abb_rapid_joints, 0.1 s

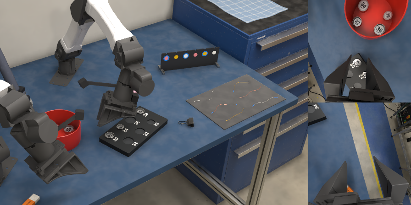R joints -20 -35 139 45 73 113, 324 -305 981, 55 10 -83, 67 -65 36, 75. L joints 41 32 79 66 69 61, 298 -38 924, -20 -30 -93, -35 91 -21, 44. Camera 686 -1246 1931, -14 79 -59, 97 22 6
T_ROB_R: MoveAbsJ [-20.5,-34.6,139.4,45.4,73.2,113.0], vmax, fine, tool0;
T_ROB_R: g_MoveTo 75.0;
T_ROB_L: MoveAbsJ [41.4,32.4,78.8,65.8,69.4,61.2], vmax, fine, tool0;
T_ROB_L: g_MoveTo 43.9;

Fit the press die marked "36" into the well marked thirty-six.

T_ROB_L: MoveAbsJ [45.1,33.9,73.4,70.7,72.8,45.8], vmax, fine, tool0;
